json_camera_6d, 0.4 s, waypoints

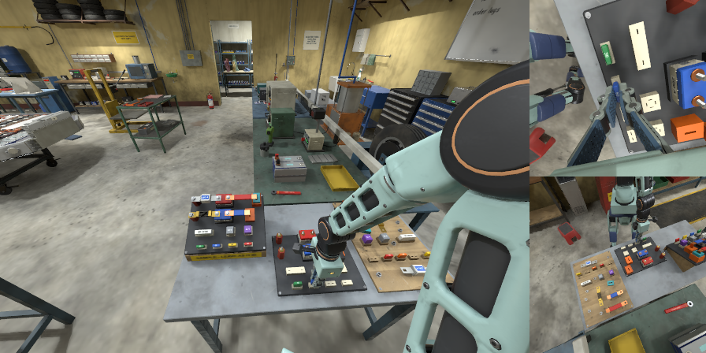R 175 353 601, 0 80 60, -6 -60 80, 8. Base. Camera 691, 0 -81 -59
{"arm": {"position": [0.175, 0.353, 0.601], "rotation": [-0.998, 0.034, -0.049, -0.059, -0.595, 0.801], "gripper": 0.008}, "base": [0.000, 0.000, 0.000]}

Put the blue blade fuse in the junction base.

{"arm": {"position": [0.175, 0.356, 0.604], "rotation": [-0.998, 0.041, -0.053, -0.067, -0.593, 0.803], "gripper": 0.000}, "base": [-0.001, 0.000, 0.000]}
